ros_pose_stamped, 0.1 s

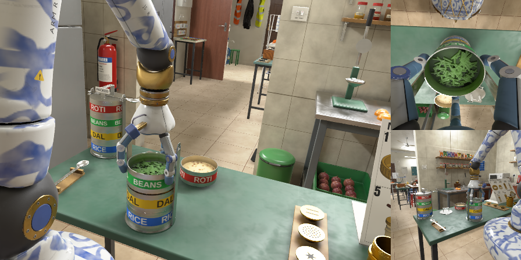R 411 12 138, 0 0 -100, 44 90 0, 104, tips 0 -64 147, 51 29 147, -51 28 147. Base. Camera -127 -288 474, 87 33 -37, 39 -92 9
pose: {position: {x: 0.4111, y: 0.0123, z: 0.1385}, orientation: {x: 0.224, y: 0.975, z: 0.000, w: 0.000}}
gripper: {position: 0.1041}
thumb: {thumb_x: 0.0000, thumb_y: -0.0636, thumb_z: 0.1473}
index: {index_x: 0.0509, index_y: 0.0287, index_z: 0.1466}
middle: {middle_x: -0.0510, middle_y: 0.0281, middle_z: 0.1471}
base: {forward: 0.0000, left: 0.0000, turn_left: 0.000}

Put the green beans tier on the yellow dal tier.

pose: {position: {x: 0.4112, y: 0.0123, z: 0.1343}, orientation: {x: 0.224, y: 0.975, z: 0.000, w: 0.001}}
gripper: {position: 0.0892}
thumb: {thumb_x: 0.0000, thumb_y: -0.0535, thumb_z: 0.1479}
index: {index_x: 0.0320, index_y: 0.0203, index_z: 0.1456}
middle: {middle_x: -0.0320, middle_y: 0.0201, middle_z: 0.1465}
base: {forward: -0.0001, left: 0.0000, turn_left: 0.000}
